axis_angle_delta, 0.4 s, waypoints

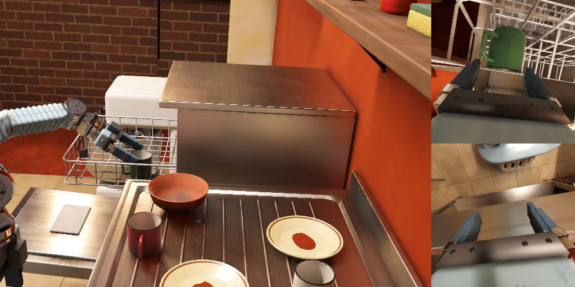R 313 -138 942, 0 0 -100, 0 100 0, 94. L 423 587 890, 85 0 -53, 1 100 0, 90. Camera 646 -794 1529, 1 92 -39, 100 1 5

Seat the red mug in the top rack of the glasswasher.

right position: 0.0 0.0 0.0; rotation: 0.74 -0.67 0.05 0.1
left position: -2.6 -1.0 5.6; rotation: -0.11 0.46 -0.88 2.2
